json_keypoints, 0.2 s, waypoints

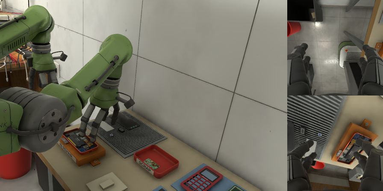R 479 32 797, -9 14 -99, -91 -41 2, 101, tips 18 -59 147, 18 58 147, -18 56 147, -18 -58 147. L 421 299 826, 0 0 -100, 0 -100 0, 126, tips 18 74 147, 18 -74 147, -18 -74 147, -18 74 147. Base. Camera 103 -520 1205, 65 65 -40, 73 -67 10
{"right": {"points": [489.3, 15.3, 915.6, 534.1, 57.0, 796.0, 424.1, 6.9, 798.4], "thumb": [18.4, -59.2, 146.6], "index": [18.4, 57.6, 146.9], "middle": [-18.4, 56.4, 146.7], "ring": [-18.4, -58.4, 147.0]}, "left": {"points": [421.2, 299.4, 946.3, 421.5, 226.4, 826.2, 421.4, 372.5, 826.3], "thumb": [18.4, 74.0, 146.6], "index": [18.4, -74.1, 146.5], "middle": [-18.4, -74.1, 146.5], "ring": [-18.4, 74.1, 146.5]}, "base": [0.0, 0.0, 0.000]}

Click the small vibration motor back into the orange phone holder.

{"right": {"points": [516.7, 24.7, 915.4, 549.1, 71.7, 796.4, 457.4, 11.1, 798.3], "thumb": [18.4, -53.4, 146.6], "index": [18.4, 51.3, 146.9], "middle": [-18.4, 48.6, 146.7], "ring": [-18.4, -52.1, 147.0]}, "left": {"points": [421.8, 299.6, 946.1, 421.5, 226.5, 826.2, 421.5, 372.6, 826.1]}, "base": [-0.4, -0.6, 0.000]}
